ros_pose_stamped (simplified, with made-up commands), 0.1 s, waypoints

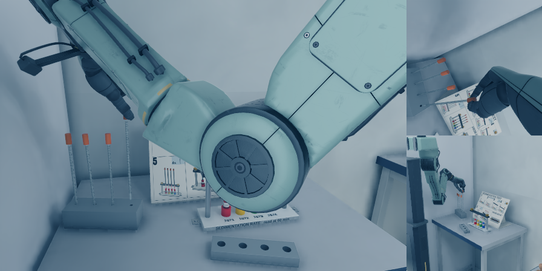R 650 216 284, 10 -50 -86, 99 3 10, 0, tips 20 44 148, 21 71 150, 8 54 76, -14 48 69. Base. Camera 57 292 394, 88 -39 -27, -40 -92 2
pose: {position: {x: 0.6502, y: 0.2164, z: 0.2840}, orientation: {x: 0.682, y: 0.682, z: -0.145, w: 0.220}}
gripper: {position: 0.0000}
thumb: {thumb_x: 0.0195, thumb_y: 0.0445, thumb_z: 0.1484}
index: {index_x: 0.0214, index_y: 0.0706, index_z: 0.1496}
middle: {middle_x: 0.0083, middle_y: 0.0537, middle_z: 0.0759}
ring: {ring_x: -0.0137, ring_y: 0.0480, ring_z: 0.0693}
base: {forward: 0.0000, left: 0.0000, turn_left: 0.000}

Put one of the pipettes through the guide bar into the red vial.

pose: {position: {x: 0.6504, y: 0.2120, z: 0.2900}, orientation: {x: 0.683, y: 0.682, z: -0.142, w: 0.220}}
thumb: {thumb_x: 0.0204, thumb_y: 0.0523, thumb_z: 0.1460}
index: {index_x: 0.0223, index_y: 0.0625, index_z: 0.1472}
middle: {middle_x: 0.0083, middle_y: 0.0532, middle_z: 0.0766}
ring: {ring_x: -0.0137, ring_y: 0.0479, ring_z: 0.0693}
base: {forward: -0.0001, left: 0.0000, turn_left: -0.001}
